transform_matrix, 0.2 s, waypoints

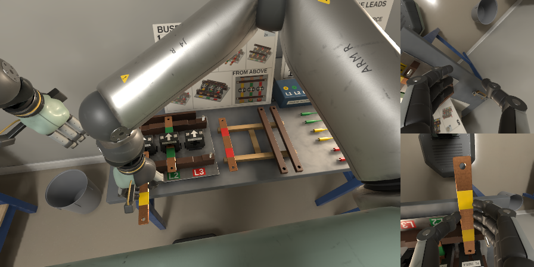R 328 116 64, 0 6 -100, 0 100 7, 20, tips 0 -20 144, 23 18 146, 0 17 147, -23 17 147. L 477 279 174, 33 4 -94, 72 63 28, 54, tips 0 37 145, 23 -35 147, 0 -35 147, -23 -35 147. Base. Head -9 56. Camera 125 -8 593, 55 -9 -83, -16 -99 0
right matrix: -1.000 -0.002 -0.003 0.328 -0.002 0.998 0.065 0.116 0.003 0.065 -0.998 0.064; gripper: 0.020; thumb: 0.000 -0.020 0.144; index: 0.023 0.018 0.146; middle: 0.000 0.017 0.147; ring: -0.023 0.017 0.147
left matrix: -0.608 0.722 0.329 0.477 0.773 0.633 0.040 0.279 -0.179 0.279 -0.943 0.174; gripper: 0.054; thumb: 0.000 0.037 0.145; index: 0.023 -0.035 0.147; middle: 0.000 -0.035 0.147; ring: -0.023 -0.035 0.147
base: 0.000 0.000 0.000
head: -0.156 0.976

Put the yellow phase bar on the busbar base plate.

right matrix: -1.000 -0.002 -0.003 0.330 -0.002 0.998 0.064 0.116 0.003 0.064 -0.998 0.062; gripper: 0.005; thumb: 0.000 -0.003 0.137; index: 0.023 0.010 0.144; middle: 0.000 0.009 0.144; ring: -0.023 0.007 0.144
left index: 0.023 -0.035 0.146; middle: 0.000 -0.035 0.146; ring: -0.023 -0.035 0.146
head: -0.138 0.975
